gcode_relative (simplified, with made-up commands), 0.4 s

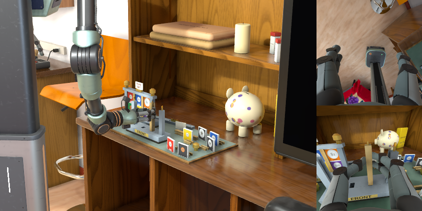R 269 -431 119, 64 -77 -1, -77 -64 -1, 5, tips 0 -12 144, 12 10 146, -12 10 146. L 599 164 284, 0 0 -100, 0 -100 0, 126, tips 0 75 145, 12 -74 147, -12 -74 147. Base. Camera -1696 -587 741, 95 6 -29, 6 -100 0

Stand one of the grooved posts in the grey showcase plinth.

T1 G91 G1 X-0.2 Y0.4 Z-4.7 A0.0 B0.0 C0.0 S0.0
